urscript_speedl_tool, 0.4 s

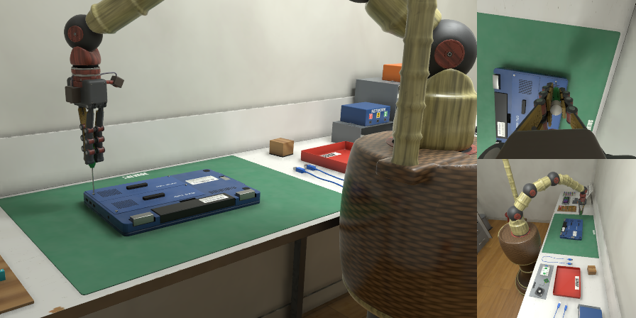R -343 314 1142, 0 100 0, -75 0 67, 13. Base. Camera 448, 1 27 96, 100 -2 0

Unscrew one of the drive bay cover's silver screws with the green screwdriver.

speedl(in_tool([0.004, 0.000, 0.000, 0.01, -0.01, -2.17]), a=5)
rq_move(255)
set_base([0.000, 0.000, 0.000])
